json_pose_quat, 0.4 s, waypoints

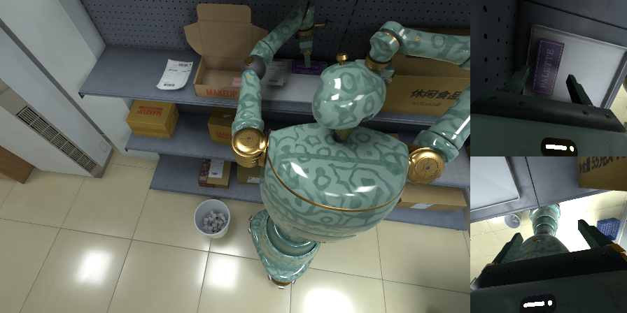R 330 -119 1250, 0 0 -100, 0 -100 0, 110. L 586 45 1174, -1 -27 -96, -100 3 0, 75. Base. Camera -347 194 1932, 47 11 -87, 14 -99 -5
{"right": {"position": [0.330, -0.119, 1.250], "rotation": [0.000, -1.000, 0.000, 0.001], "gripper": 0.110}, "left": {"position": [0.586, 0.045, 1.174], "rotation": [0.098, 0.690, -0.711, 0.094], "gripper": 0.075}, "base": [0.000, 0.000, 0.000]}

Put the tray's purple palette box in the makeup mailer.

{"right": {"position": [0.330, -0.119, 1.251]}, "left": {"position": [0.589, 0.045, 1.123], "rotation": [0.096, 0.700, -0.701, 0.095]}}
